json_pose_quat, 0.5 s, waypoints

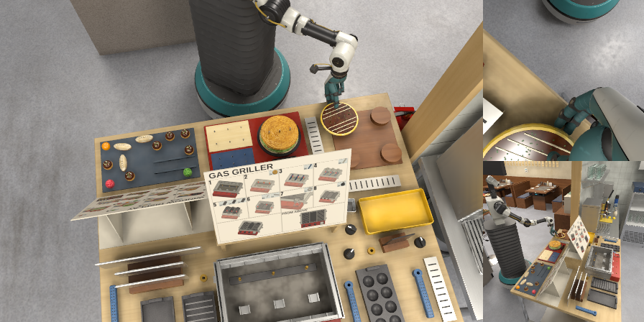R 598 -330 37, 50 -55 -67, -45 49 -74, 29, tips 15 25 124, 24 69 125, 6 68 126, -10 40 66, -21 39 59. Base. Camera 701 -1223 1538, -19 32 -93, 88 47 -2
{"arm": {"position": [0.598, -0.330, 0.037], "rotation": [0.147, -0.331, 0.852, -0.379], "gripper": 0.029, "thumb": [0.015, 0.025, 0.124], "index": [0.024, 0.069, 0.125], "middle": [0.006, 0.068, 0.126], "ring": [-0.010, 0.040, 0.066], "little": [-0.021, 0.039, 0.059]}, "base": [0.000, 0.000, 0.000]}

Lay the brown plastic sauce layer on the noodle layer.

{"arm": {"position": [0.602, -0.333, 0.036], "rotation": [0.168, -0.319, 0.825, -0.435], "gripper": 0.012, "thumb": [0.015, 0.034, 0.124], "index": [0.024, 0.059, 0.125], "middle": [0.006, 0.060, 0.126], "little": [-0.021, 0.039, 0.060]}}
